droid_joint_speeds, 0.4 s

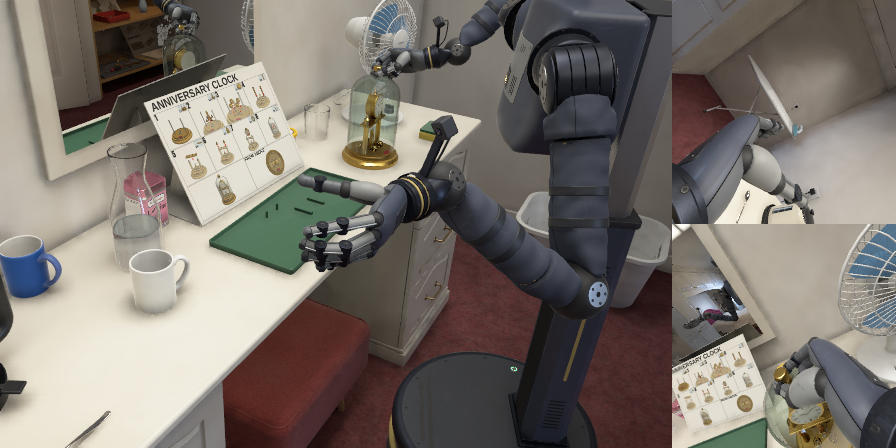R joints 45 114 -96 126 107 34 49, 392 -459 253, 71 56 -43, 64 -77 6, 0, tips 17 39 123, 16 56 124, 6 45 63, -10 43 56, -22 41 51. L joints -10 25 33 130 -20 -53 138, 447 562 390, 97 20 12, 19 -98 10, 96, tips 15 12 123, 21 -106 124, 4 -106 125, -13 -107 122, -28 -104 102. Torso joints 736. Camera 372 1229 762, 5 -86 -51, -99 -9 5

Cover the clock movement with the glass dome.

[-0.01, -0.06, -0.04, -0.03, -0.01, 0.05, -0.01, 1.00, -0.003, 0.000, -0.002, 0.000, -0.003, -0.002, 0.000, 0.000, 0.000, 0.000, 0.000, 0.000, 0.000, 0.000, 0.000, 0.00, 0.00, 0.00, 0.00, 0.00, 0.00, 0.00, 0.00, 0.000, 0.000, 0.000, 0.000, 0.000, 0.000, 0.000, 0.000, 0.000, 0.000, 0.000, 0.000, 0.000, 0.000, 0.000, 0.000]
